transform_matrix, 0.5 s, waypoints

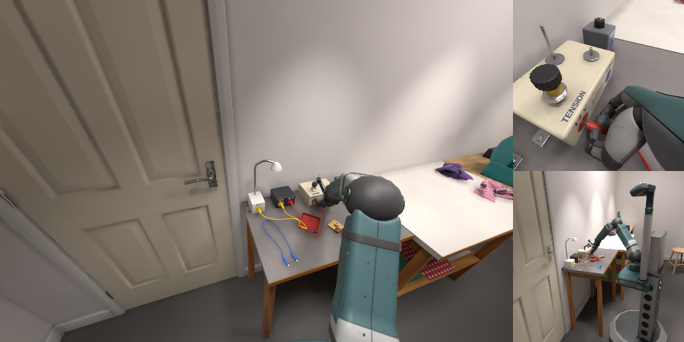R 672 -190 19, 42 44 -79, 27 -90 -36, 1, tips 18 35 106, 19 57 108, 7 45 63. Base. Camera 29 167 664, 84 -5 -54, -6 -100 0
matrix: 0.866 0.269 0.422 0.672 0.063 -0.895 0.441 -0.190 0.496 -0.355 -0.792 0.019; gripper: 0.001; thumb: 0.018 0.035 0.106; index: 0.019 0.057 0.108; middle: 0.007 0.045 0.063
base: 0.000 0.000 0.000

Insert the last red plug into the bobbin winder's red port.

matrix: 0.866 0.268 0.422 0.680 0.063 -0.895 0.442 -0.186 0.496 -0.356 -0.792 0.020; gripper: 0.000; thumb: 0.022 0.057 0.092; index: 0.024 0.036 0.093
